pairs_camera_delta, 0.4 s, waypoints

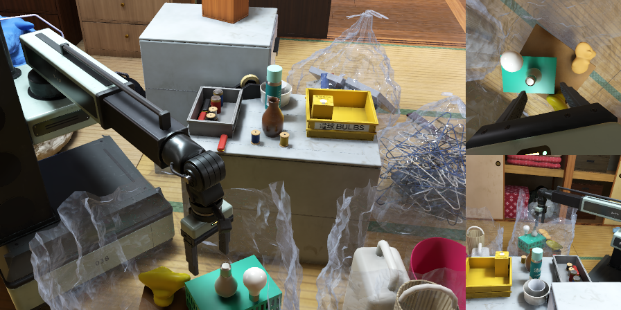R -55 237 1122, 0 80 60, -73 41 -54, 80. Camera 1343, 0 -81 -59

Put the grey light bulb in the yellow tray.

position x=+34 y=+1 z=-1 rotation rx=+0.1 ry=-14.1 rz=-10.2 grip=-6
